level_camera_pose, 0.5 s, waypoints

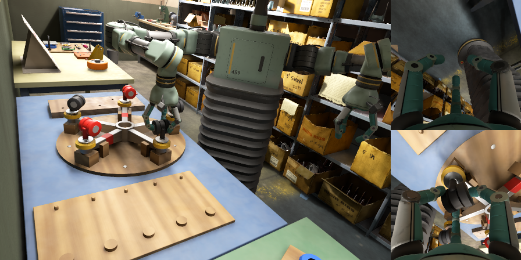R -66 386 828, -1 100 9, -87 -5 50, 50, tips 0 -31 144, 26 19 143, -31 18 145. L 508 304 747, 0 100 0, -93 0 -37, 52, tips 0 34 147, 29 -17 147, -30 -17 147. Base. Camera 523, 5 42 91, 99 -12 0
R483596457499600509413495550050t500500500i500500500m500500500 L627576437500600500407500463052t500500500i500500500m500500500 B500500500

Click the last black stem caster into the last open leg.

R483597457499600508413495550057t500496500i502501501m498501500
